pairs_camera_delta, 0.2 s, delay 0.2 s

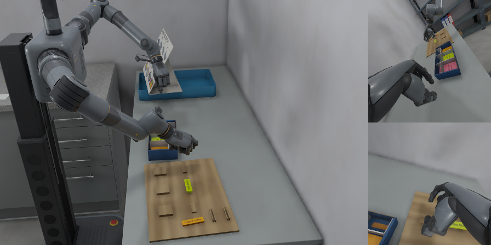R -5 111 1492, 2 63 77, 99 8 -9, 21, tips 17 20 108, 26 72 109, 6 44 75, -13 40 66. L -119 -171 1880, 7 91 41, -46 -33 82, 10, tips 17 -28 124, 25 -65 125, 6 -44 75, -13 -40 67. Base. Camera 909, -3 -88 -47

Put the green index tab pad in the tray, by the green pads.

R: position x=+16 y=+56 z=-75 rotation rx=+3.8 ry=-1.3 rz=+0.0 grip=-1 thumb thumb_x=+0 thumb_y=+0 thumb_z=+0 index index_x=+0 index_y=+0 index_z=+0 middle middle_x=+0 middle_y=+0 middle_z=-1 ring ring_x=+0 ring_y=+0 ring_z=+0 | L: position x=+0 y=+0 z=+0 grip=+1 thumb thumb_x=+0 thumb_y=+0 thumb_z=+0 index index_x=+0 index_y=+0 index_z=+0 middle middle_x=+0 middle_y=+0 middle_z=+1 ring ring_x=+0 ring_y=-1 ring_z=+0
